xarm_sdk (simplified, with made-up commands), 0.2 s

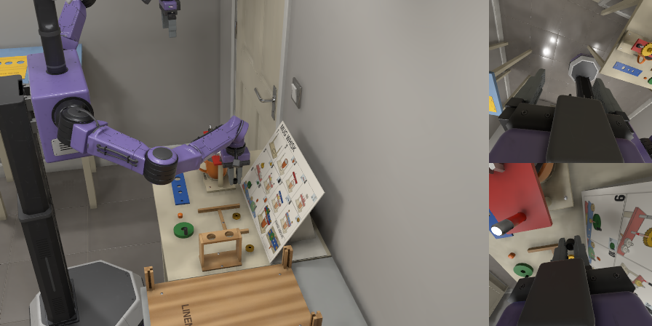R 570 -277 88, 0 0 -100, 99 -12 0, 17. L 499 309 433, 0 0 -100, 0 -100 0, 94. Base. Camera 35 -1701 1227, 30 76 -57, 93 -35 3
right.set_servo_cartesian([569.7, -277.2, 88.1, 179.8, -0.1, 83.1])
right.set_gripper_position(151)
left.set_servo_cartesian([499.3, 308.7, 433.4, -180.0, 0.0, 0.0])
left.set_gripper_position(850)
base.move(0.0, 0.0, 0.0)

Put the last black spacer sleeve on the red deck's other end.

right.set_servo_cartesian([561.5, -253.7, 151.9, 180.1, 0.0, 83.1])
right.set_gripper_position(58)
left.set_servo_cartesian([499.3, 309.1, 433.1, -180.0, 0.0, 0.0])
base.move(-0.2, 0.0, 0.0)
